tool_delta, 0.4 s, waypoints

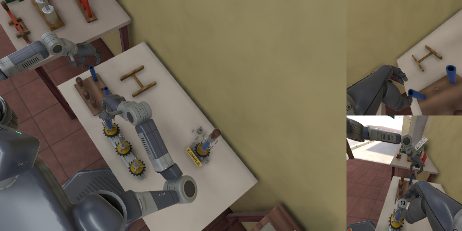R -176 946 391, -40 90 -15, -39 -2 92, 11, tips 14 29 124, 15 66 125, 6 45 63, -10 43 56, -22 42 51. L -287 1041 688, 0 100 0, -79 0 -61, 40, tips 15 -19 124, 24 -74 125, 6 -74 125, -10 -40 66, -22 -39 60. Base. Camera 1946, 9 92 38, 99 -10 0

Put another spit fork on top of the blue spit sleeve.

R494499512500500500489t501515495i502484496m500500500r500499500l501499501 L500500500500500500501t500500500i500500500m500500500r500500500l500500500 B500500500
